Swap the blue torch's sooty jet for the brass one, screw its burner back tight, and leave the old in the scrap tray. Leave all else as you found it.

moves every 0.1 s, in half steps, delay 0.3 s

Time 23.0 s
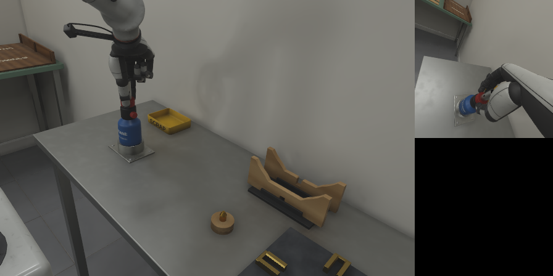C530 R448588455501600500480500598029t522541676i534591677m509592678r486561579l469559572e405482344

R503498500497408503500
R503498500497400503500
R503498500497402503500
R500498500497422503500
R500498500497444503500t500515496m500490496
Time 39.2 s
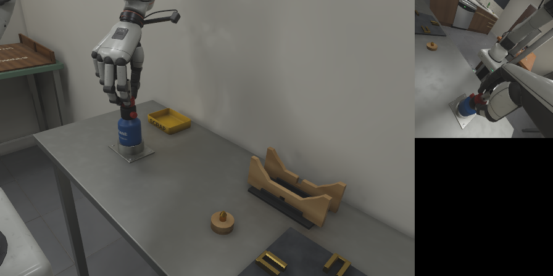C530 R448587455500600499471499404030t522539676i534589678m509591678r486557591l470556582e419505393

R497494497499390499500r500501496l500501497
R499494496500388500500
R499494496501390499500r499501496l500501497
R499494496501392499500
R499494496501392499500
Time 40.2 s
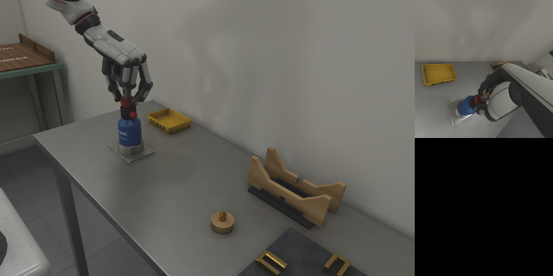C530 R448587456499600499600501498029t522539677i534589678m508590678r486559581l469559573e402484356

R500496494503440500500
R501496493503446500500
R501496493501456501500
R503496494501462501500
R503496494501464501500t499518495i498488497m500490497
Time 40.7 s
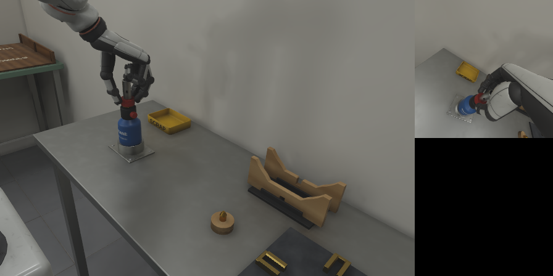C530 R448587456500600499575501566029t522540677i534590678m509591678r485561579l469560572e400482339

R501496493501464501500
R503496494501466501500
R503496494501466501500
R503496494501464501500
R501496496501462501500
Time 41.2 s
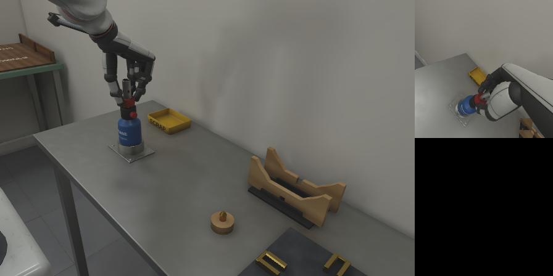C530 R448586455500600499546501589029t521541677i534590679m509592679r485561579l469560572e399482336

R501496496500462503500
R504496496500464503500
R504496496501464501500
R503494497500456500500
R503494497499446501500
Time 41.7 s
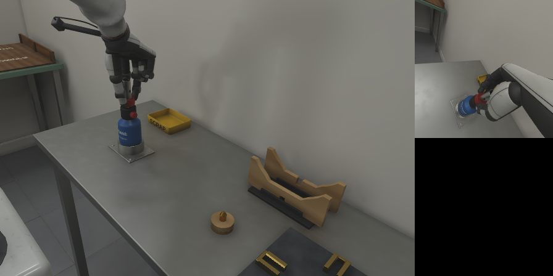C530 R448586455500600500513500599029t520541677i534590679m509592679r485561579l469560572e401482339

R503494497500438503500
R503494497500430503500
R503494497500418503500
R503494497499408501500
R503494497499404501500
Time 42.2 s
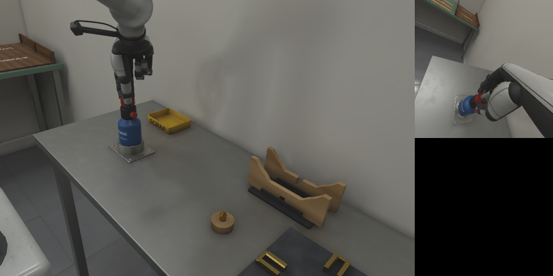C530 R448586455501600500469500595029t520541677i534590679m509592679r485561579l469560572e407483347

R503494500497400503500
R503494500497414503500
R501494499497434503500t502518495m500489496
R501496499499460501500
R500498500
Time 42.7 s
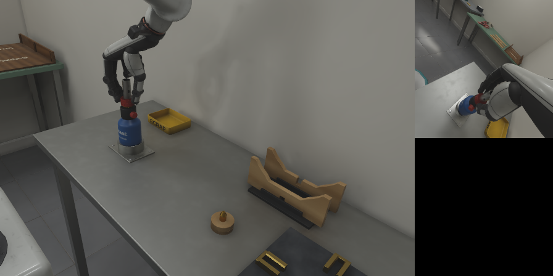C530 R448586455501600501408500539029t520541677i534589679m509592679r485561579l469560572e422491367

R500498497497498500500
R500496497
Rt504519495i498490497
hold
R500488497
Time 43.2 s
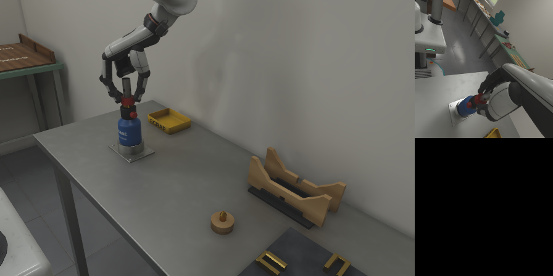C530 R448586455500600501400500507029t519540676i534589679m509592679r485561579l469560572e426495375

R500474497
R500456497500508500500
R501442496500518500500
R510448484500524500500
R523466472500524500500
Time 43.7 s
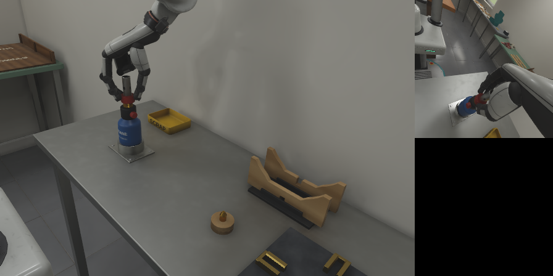C530 R448583455500600500400500507029t520540677i534589678m509591679r485561579l469560572e426495375

R538500456500530500500
R552530442500538500500
R557558435500544500500
R555574437500546500500
R554586438501548499500
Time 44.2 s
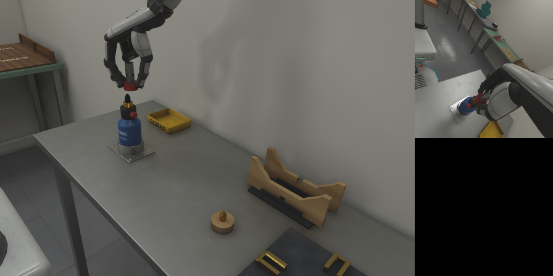C530 R453574450500600500404500528029t521540677i534589678m509591679r485561579l469560572e423491366

R551590441501550499500
R544592448501550499500
R538596453500548497500
R531594460501542496500
R524590470501534496500
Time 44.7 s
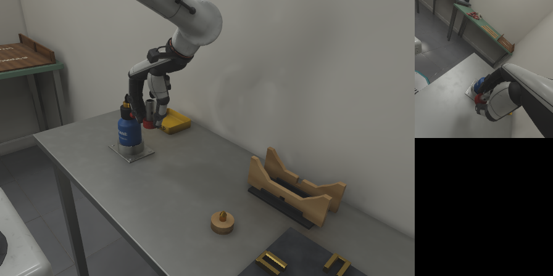C530 R468595434499600500426499567029t521540677i534589678m509591679r485561579l469560572e425488357

R514572480500522497500
R506552492
R500532497
R499522499
R499510499
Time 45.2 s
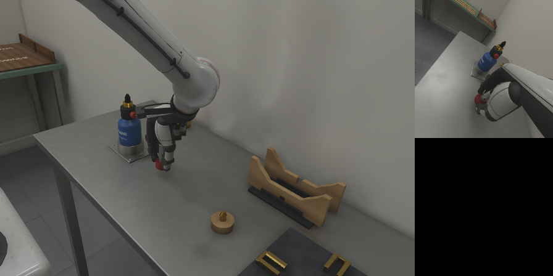C530 R476619425498600500454499589029t521540677i534589678m509591679r485561579l469560572e430490355

Rt503517496i499491497m499491496
Rt503519495m499490496
hold
Ri498491497m500491496
hold
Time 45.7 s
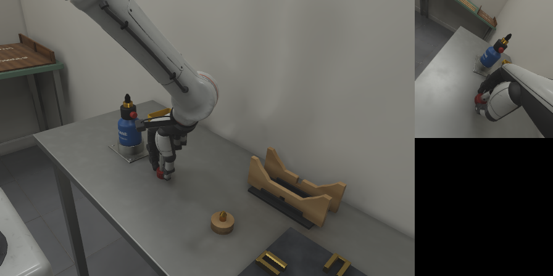C530 R476625425499600500454500589029t521540677i534588678m509591678r485561579l469560572e433491357

hold
R499500501
hold
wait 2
R499500499501502499500t501512497i499494498m500495498
Rt500502500i500499500m500499500
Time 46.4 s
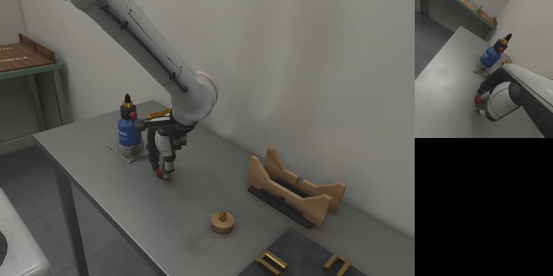C530 R476625426499600500454500589028t521540677i534588678m509590678r485561579l469560572e433491357

R500500497500502500500t500499500i500501500m500501500
R500498497500504500500t500499500i500502500m500501500
R499486499t500498500i500502500m500502500
R499470499t500498500i500502500m500502500
R499444499t500494500i500508500m500507500r500498503l501498503
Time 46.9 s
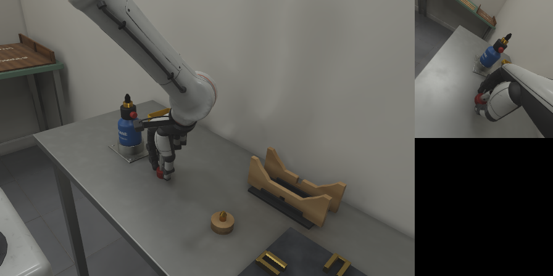C530 R476625426500600500456500590032t521538677i534590678m509592678r485561579l469560572e432491357

R499420499500502500500t500496500m500506500r501496505l500498505
R499400501t500498500i499506500r500497509l501497508
R494396506499502501500r500500506
R482392518499502501500r500500504l500500504
R466398534499502501500r500500503l500500502
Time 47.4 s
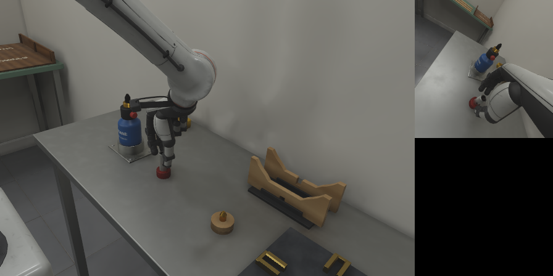C530 R476611426500600501457500590045t521533677i534598678m509599678r486558584l469558576e426488353

R450406552499504501500r500500503l501500502
R439420563r500500503l501500502
R431438572500502500500r500500503l501500502
R429450576r500499502
R431470572501502501500l500499501
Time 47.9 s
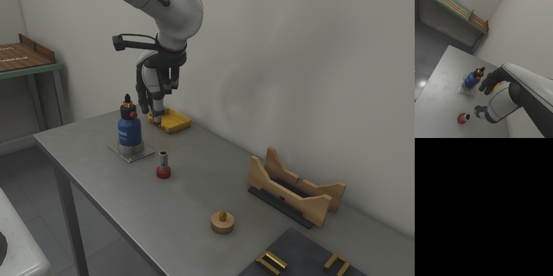C530 R468585435500600500460500592045t521533677i533599678m509599678r486558591l469556582e412483346

R439488563l500499501
R457506542
R479514521504502501500
R494512506
R499504499
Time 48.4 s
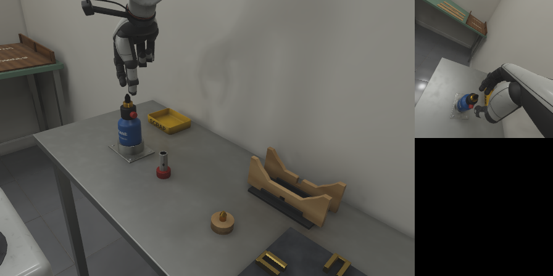C530 R450576453500600499461501592045t521533677i533600678m509599678r486557594l469555584e407483346

hold
R500500497
hold
hold
R500514497t500506500i500494500m500495500
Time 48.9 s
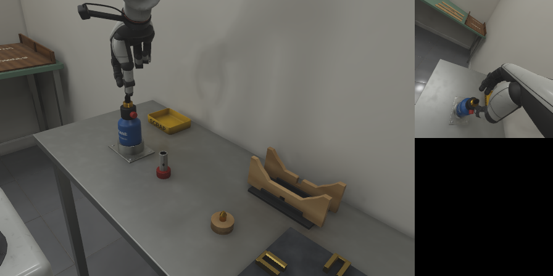C530 R448578455500600500462500592045t521533677i533600678m509599678r486557594l469555585e407483347

R500528497
R501534496t500506500i500494500m500495500
R501530496t500506500i500494500m500495500
R499518496t500505500i500494500m500495500
R500506497t500505500i500494500m500495500
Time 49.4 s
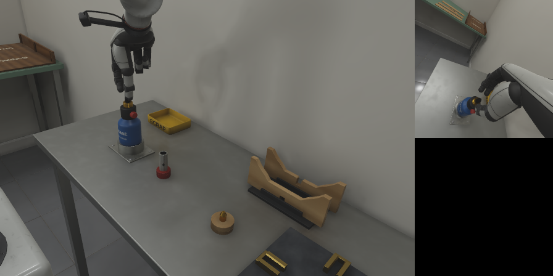C530 R448582455500600500462500592035t521538677i533594678m509595678r486557594l469555585e408483348

Rt500505500i500494500m500495500
Rt500505500i500494500m500495500
Rt500506500i500494500m500495500
Rt500506500i500494500m500495500
Rt500506500i500494500m500495500
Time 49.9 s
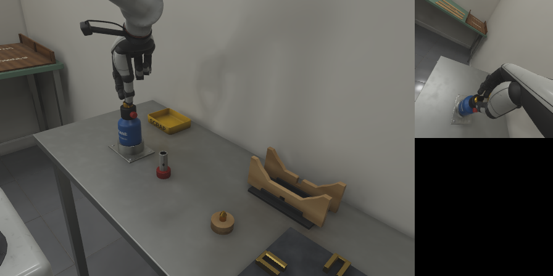C530 R448586455500600500462500592018t521546677i534585678m509587678r486557594l469555585e409483349

Rt500501500m500494500
Rt500500499i500499499m500494500
Rt500506498i499496499m500499499
Rt501512497i499495498m500499498r500501497l501501497
Rr500500496l501501496
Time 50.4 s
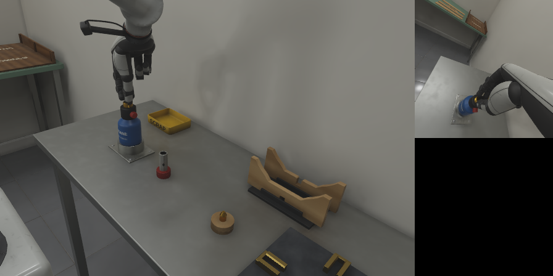C530 R448585455500600500462500592007t521551678i534578679m509580679r486557594l469555585e409483349

Rm500497498r500500496
Rt501508498m500496498r500500496l501501496
Rr500500496
Rt501509497r500501496l501501497
Rr500501496l500501497
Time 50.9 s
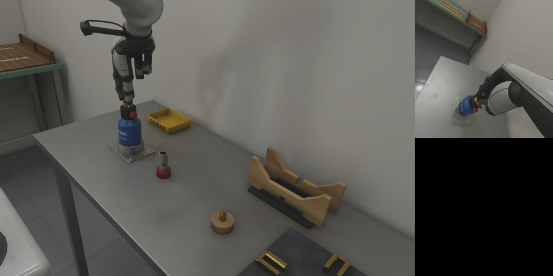C530 R448586455500600500462500592005t521553677i534578678m509581678r486557589l470556581e409483349

Rt502509497r500501496l500501497
R499496499i499494498m499495498r499501496l500501497
R499488499r499501497l500501497
R500478500
R506474506t501509498r500502498
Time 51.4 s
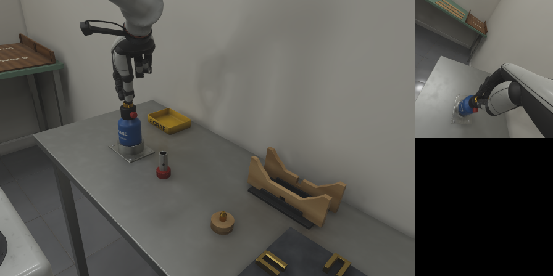C530 R448586455500600500462500592005t521553677i534578678m509581678r486558583l470558575e409483349

R511478517500498500500l500500499
R523496537500492500500r500502499
R532518558500488500500t501510497i498495498
R544538575500484500500
R548550582500480500500i498494498m500495497
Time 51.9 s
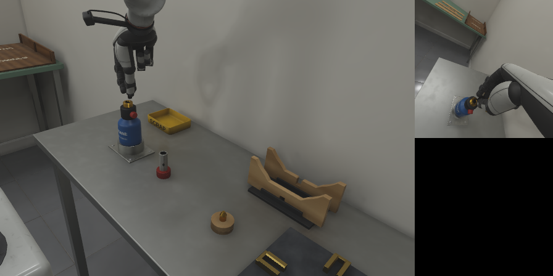C530 R450581458500600500461500592004t521554677i535577678m508580678r486560580l469559572e409483350

R549556584501480501500t502510497
R548560582503480500500
R546564581503480500500
R545568579503480500500
R539564568504482499500
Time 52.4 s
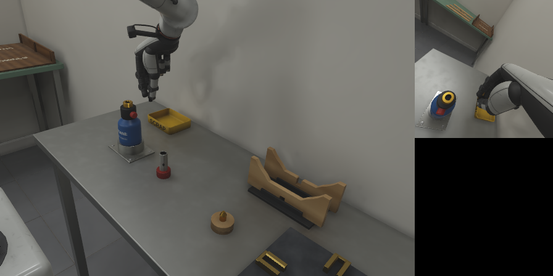C530 R461593479499600499446501584004t521554677i534577678m508580678r486561580l469559572e426494373

R534558554504484499500
R521544533504490499500
R510528516504494499500
R503510506
R501502499501500499500
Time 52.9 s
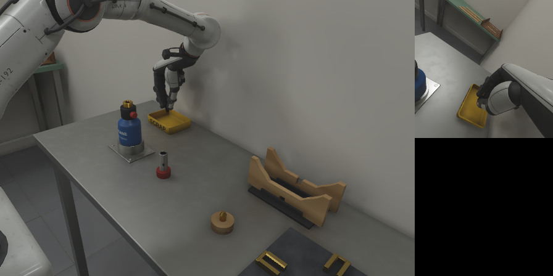C530 R472610498499600499432500573004t521554677i534577678m508580677r486561580l469559572e441518394

hold
hold
hold
hold
hold
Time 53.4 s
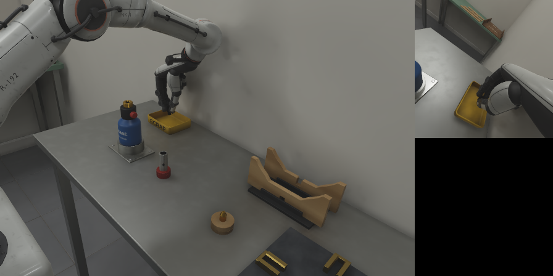C530 R472613499500600500431500572004t521554677i534577678m508580677r486561580l469559572e442522397

R500496497
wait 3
R500506497
R500518497
R500528497
R500532497
R500528497
R500522497
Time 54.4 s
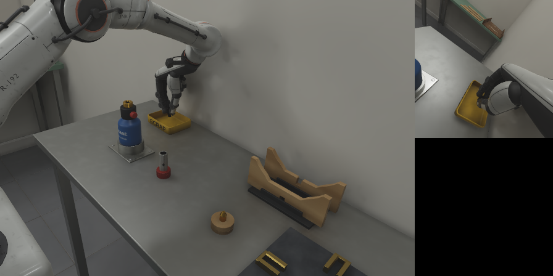C530 R472615499500600500431500572004t521554677i534577678m508580677r486561580l469559572e443523397

R500510497
hold
hold
Rt501508498i499495499m500496499
R500496497500502500500t500503499i500498499m500499499
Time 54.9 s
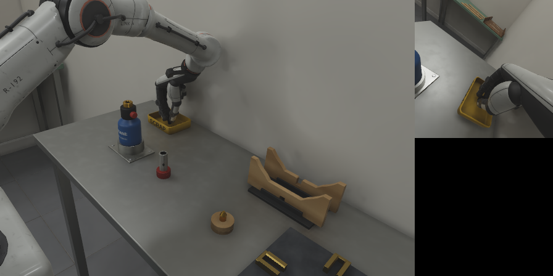C530 R472621499500600500431500572004t521554677i534577678m508580677r486561580l469559572e443525398

R500496497500504500500t500499500i500501500m500501500
R500496497t500499500i500502500
R500484497t500498500i499502500m500502500
R500472497t500498500i500502500m500502500
R501462493t500494500i500507500m500506500r500499502l500499502
R504464484t500490500i500512500m500511500r500496505
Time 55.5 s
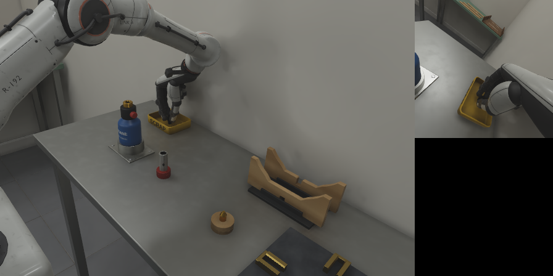C530 R473621499500600500432500574007t521552677i535579679m508582678r486561580l469559572e443525398

R511472460t500486500i499516500m500515500r500497509l501497507
R521480434500502500500m500510500r500499506l501499505
R530486408500504500500m500503500r500500504l502497505
R534486393500504500500r500500503l501498504
R538490386499506501500r500500503
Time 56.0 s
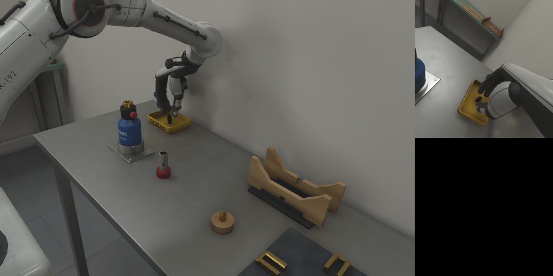C530 R474614496500600500432500573030t521542677i534592678m508594678r486557585l469557576e442519394

R540490384499506501500r500500503l501500502
R538494383499506501500r500500503l501501502
R537494384l500501502
R537496384496504501500
R538496383496506501500
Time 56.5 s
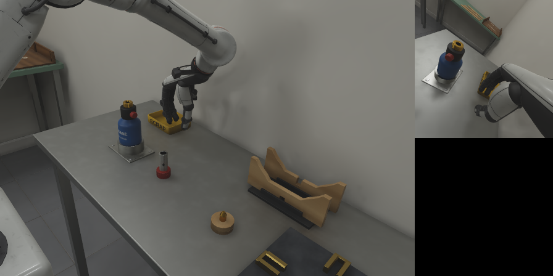C530 R483611468501600501436499577040t521536677i533597679m508597678r486557591l470554582e442505378

R538496386496506501500
R541496383497506500500
R540498384497506500500
R538500383496506501500
R537500384496506501500
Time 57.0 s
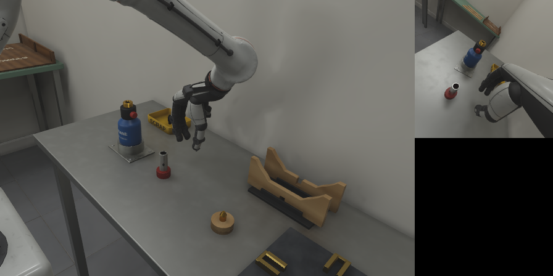C530 R494610438500600501440499580041t521536677i533597679m508597678r486557594l470555584e442498363

R538500383497506500500
R538500386497506500500
R538500386
R534504395496504501500
R531506410497504500500
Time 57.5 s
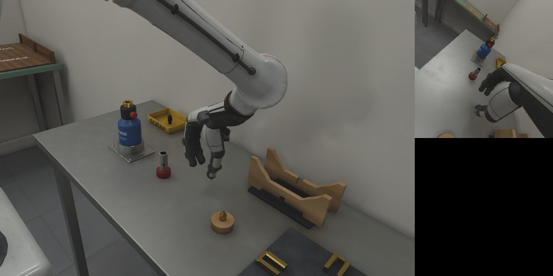C530 R504610407500600501445499583041t521536677i533597679m508597678r486557594l470555584e443495351

R523508435497504500500
R513506462
R506504483
hold
hold
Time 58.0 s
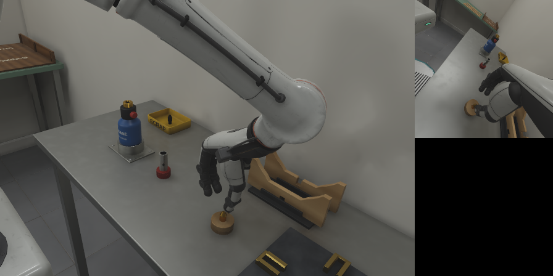C530 R513611382500600502449499586041t521536677i533597679m508597678r486557594l470555584e446496342

hold
R499498499
hold
R497500500
hold
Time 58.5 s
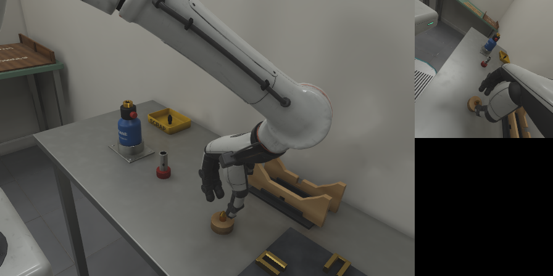C530 R514612380500600500449500586041t521536677i533597679m508597678r486557594l470555584e447496342

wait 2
R499506499t501506499i500493499m500496500
R499516499
R501528499t500505500i500494500m501495500
R503534500t500503500i500496500m501495500
R503530500t500503500i500496500m500495500
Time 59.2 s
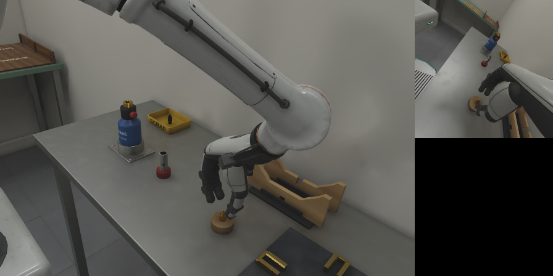C530 R514613380500600500449500586035t521539676i534594678m508595678r486557594l470555584e447496342

R500520500t500504500i500495500m500495500
R499508499i500495500m500495500
R499502499t500504500i500495500m500495500
Rt500504500i500495500m500495500
Rt500504500i500495500m500495500
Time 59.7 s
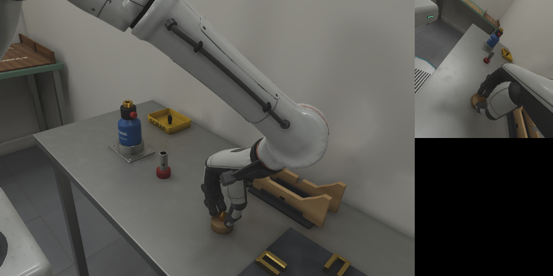C530 R515621380499600500449500586021t522545676i534586678m509587678r486557594l470555584e451499342

Rt500504500i500494500m500495500
Rt500504500i500494500m500495500
Rt499502500i500494500m500500499
Rt500503499i500499499m500498499
Rt500507498i499499499m499496498r500500497l501501497
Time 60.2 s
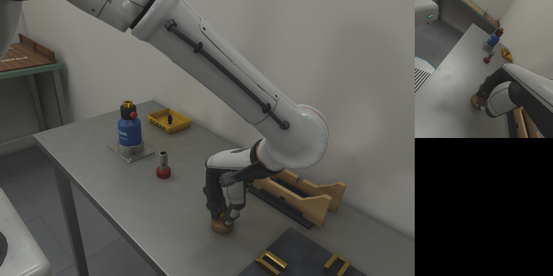C530 R515620380500600500449500586008t522550677i534578678m509580678r486557594l470555584e452499342

Rt501508497i499499498r500500496l501501496
Rt500506498r500500496
Rt500506498i499497499m500495498r500500496l501501496
Rr500500496
Rr500501496l500501497
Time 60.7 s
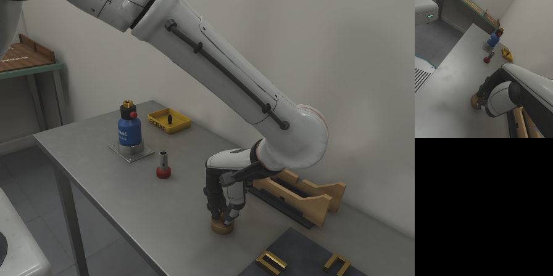C530 R515621380500600500449500586005t522552676i534577678m508580678r486557590l470556581e451499342

R499496499r499501496l500501497
R499488499
R497478500r499501496l500501497
R493470507
R483468517
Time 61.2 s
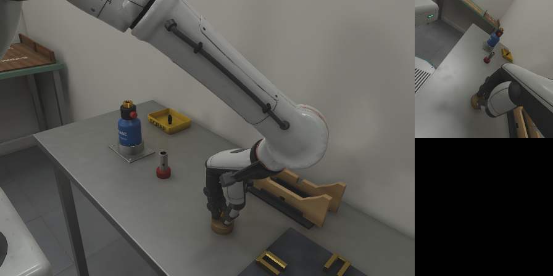C530 R515620380500600500449500586005t522551676i533576678m509579678r486558584l470558576e451499342

R469464534r500502498
R452458551500502500500
R439452566500504500500
R432450573500504500500
R432452576501504501500
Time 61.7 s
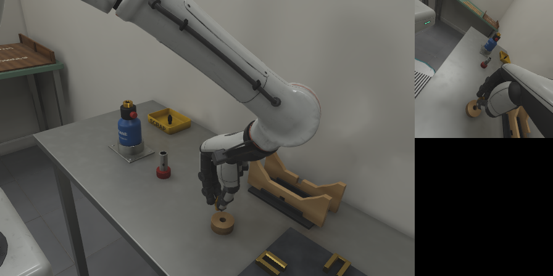C530 R510612385500600500449500586005t522551676i533576678m509579678r486560581l469559573e446496343

R432454576501506501500t499508498i500496499m500495498r500501499l500501499
R429454579501506501500t499507498i500497499
R429456576501504501500
R431456578503506500500t499509498i499497499m500494498
R431456578503506500500
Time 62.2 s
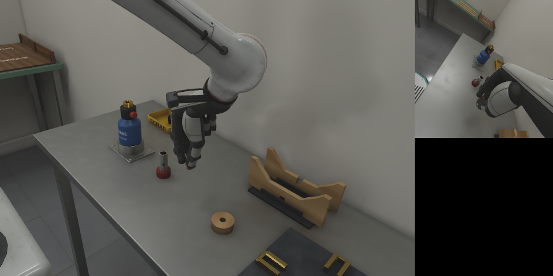C530 R492600405500600499453501588005t522551676i534576678m509579678r486561580l469559573e429488346

R429458576501504501500
R429458579501506501500m499493497
R431462578503506500500
R428462580503506500500
R429466579
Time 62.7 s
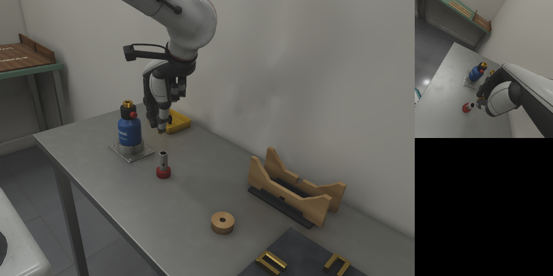C530 R473588427500600498457501590005t522552676i534576678m509579679r486561579l469560572e415484346

R432468579504504501500
R440476568
R450486555
R472502534
R487512516
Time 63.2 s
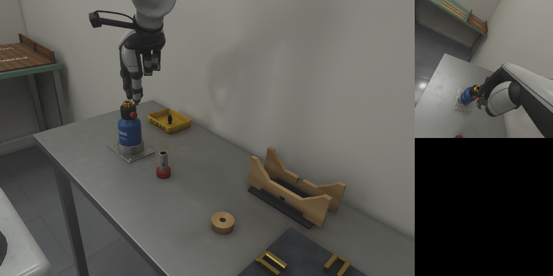C530 R454580448500600499461501592004t522552676i534576678m508579679r486561579l469560572e408483346

R497510503
Rt499505498i499498499m500495497
hold
hold
Rt499506498
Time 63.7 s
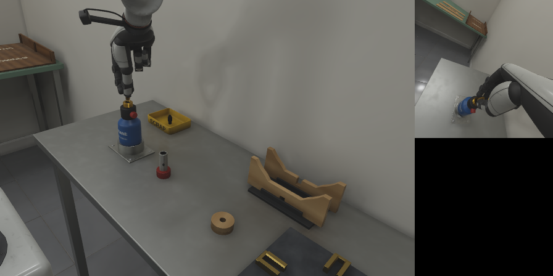C530 R448580455500600499461500592004t522552676i534576678m508579679r486561579l469560572e408483348

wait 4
R501498499
hold
hold
hold
R500502497
R497506500
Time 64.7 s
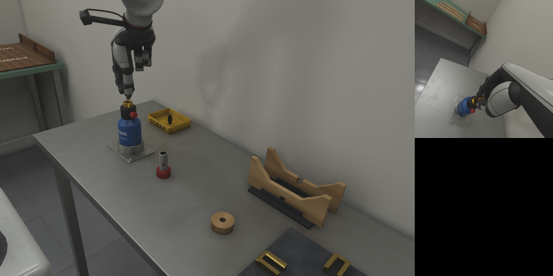C530 R448580455499600500461500592005t522551676i533575678m509579678r486561579l469560572e408483348

R496508499
R496506499
R499504499
R500502497
R500502497
R500502497
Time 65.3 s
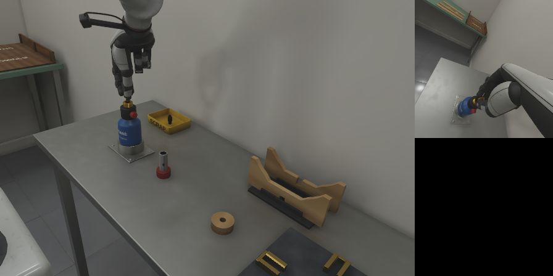C530 R448582455500600500461500592005t522551676i533575678m509579678r486561579l469560572e408483348

R500504497
R500504497
R500504497
hold
R501502499
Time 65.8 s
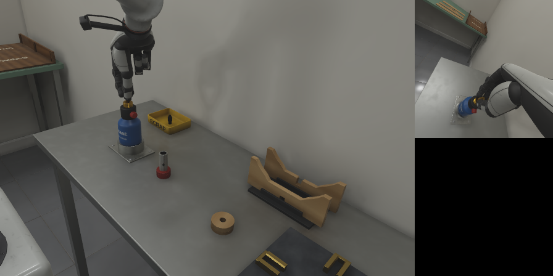C530 R448583455499600500461500592005t522551676i533575678m509579678r486561579l469560572e409483348

R501504499
R500504497
R500504497
hold
R499502499
